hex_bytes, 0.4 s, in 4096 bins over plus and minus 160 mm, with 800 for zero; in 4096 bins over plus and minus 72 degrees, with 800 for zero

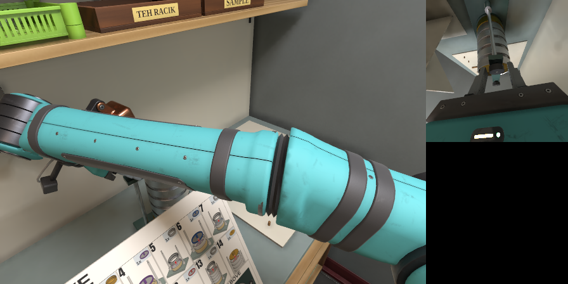R -197 355 423, 40 79 47, -77 1 64, 44. Base. Camera 1407, -2 56 83, 100 3 0

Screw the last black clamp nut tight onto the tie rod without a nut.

7FB7DD8054E77FC41999D800800800
